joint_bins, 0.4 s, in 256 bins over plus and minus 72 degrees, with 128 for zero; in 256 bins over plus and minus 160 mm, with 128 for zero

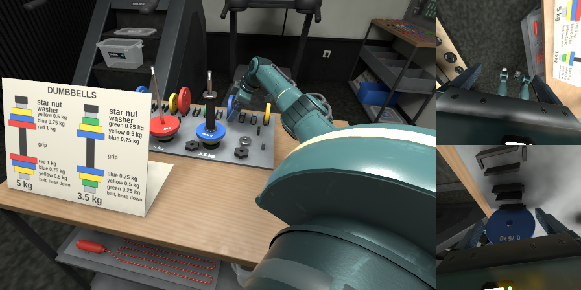R joints 56 57 -23 34 67 -70 -70, 539 -674 55, 48 0 -88, -46 85 -25, 110. L joints 126 23 -115 62 123 -97 34, 547 180 317, 0 0 -100, 0 -100 0, 110. Torso joints 319. Base. Head -49 39. Camera 86 -65 478, 51 -59 -63, -75 -66 0

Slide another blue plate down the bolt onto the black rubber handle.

128 128 128 128 128 128 128 161 128 128 128 128 128 128 128 255 128 128 128 128 128 128
